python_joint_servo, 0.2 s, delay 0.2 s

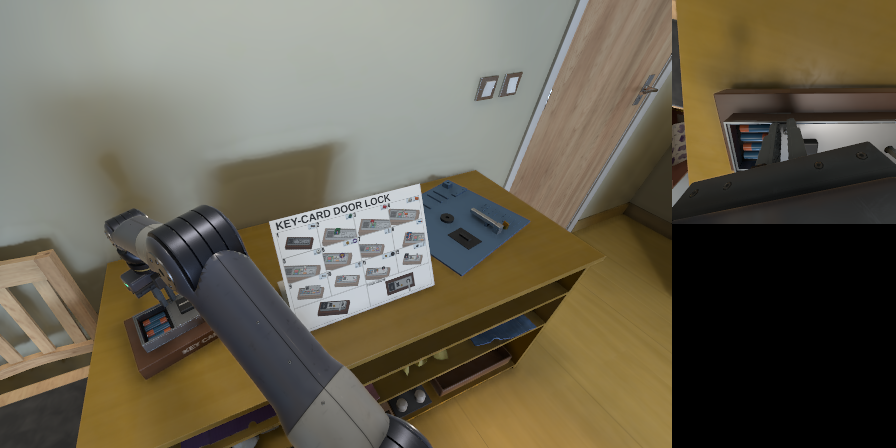R joints -17 63 45 0 72 -4, 652 184 90, -1 0 -100, 36 -93 0, 12. Torso joints 478. Base. Camera 13 107 734, 64 -43 -64, -55 -83 0
arm.servo_j([-0.302, 1.096, 0.789, -0.001, 1.263, -0.065])
arm.gripper.move(0.012)
torso.move(0.478)
base.move(0.000, 0.000, 0.000)

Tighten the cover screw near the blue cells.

arm.servo_j([-0.309, 1.089, 0.806, -0.001, 1.251, -0.959])
